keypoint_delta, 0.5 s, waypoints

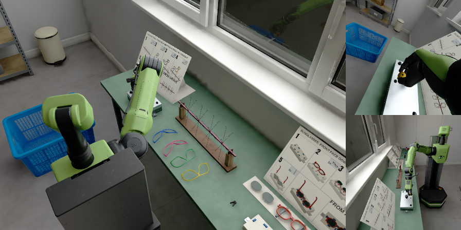R -242 1029 1272, -9 100 -4, -37 0 93, 15, tips 15 32 124, 24 61 125, 6 62 125, -10 43 56. Base. Camera 1151, -2 69 72, 100 3 0

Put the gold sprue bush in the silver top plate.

R501523501493499511503499486t503522492i497488495m500490495r500499500 B500500500
